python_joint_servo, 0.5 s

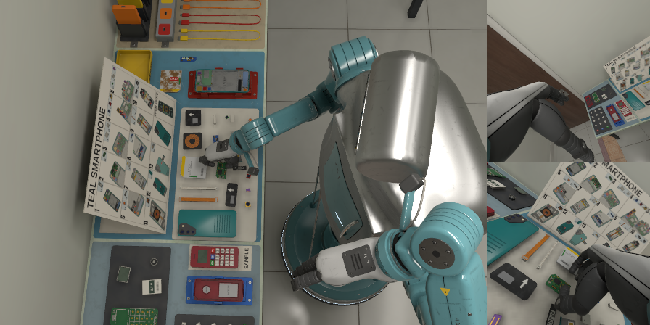R joints -5 14 -14 126 -8 -80 42, 391 -215 856, 4 11 -99, 93 -36 0, 16, tips 17 25 106, 17 69 108, 6 44 75. L joints 166 42 -82 97 121 -115 64, 256 198 1483, 0 0 -100, -100 0 0, 96, tips 15 12 123, 21 -106 124, 4 -106 125. Torso joints 364. Base. Camera 387 268 2296, -4 -32 -95, -97 24 -4
right.servo_j([-0.086, 0.241, -0.250, 2.195, -0.139, -1.399, 0.735])
right.gripper.move(0.016)
right.move_thumb(0.017, 0.025, 0.106)
right.move_index(0.017, 0.069, 0.108)
right.move_middle(0.006, 0.044, 0.075)
left.servo_j([2.892, 0.737, -1.438, 1.691, 2.115, -2.013, 1.111])
left.gripper.move(0.096)
left.move_thumb(0.015, 0.012, 0.123)
left.move_index(0.021, -0.106, 0.124)
left.move_middle(0.004, -0.106, 0.125)
torso.move(0.364)
base.move(0.000, 0.000, 0.000)

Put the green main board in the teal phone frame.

right.servo_j([-0.094, 0.217, -0.258, 2.166, -0.184, -1.379, 0.764])
right.move_thumb(0.017, 0.025, 0.107)
